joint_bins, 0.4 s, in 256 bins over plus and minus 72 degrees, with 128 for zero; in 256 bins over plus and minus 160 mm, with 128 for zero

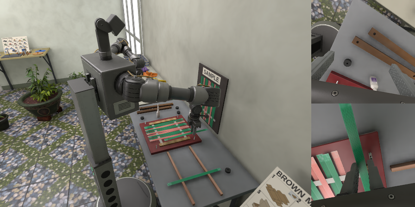R joints 79 31 -112 91 -62 -10 -13, 505 -252 74, 0 0 -100, -30 -96 0, 18. L joints 98 43 -125 129 -63 -13 81, 386 296 177, 0 0 -100, 100 0 0, 110. Torso joints 932. Base. Camera -263 -936 908, 48 72 -51, 82 -57 -3

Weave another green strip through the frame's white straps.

124 117 128 113 130 131 125 40 128 128 128 128 128 128 128 255 129 128 128 128
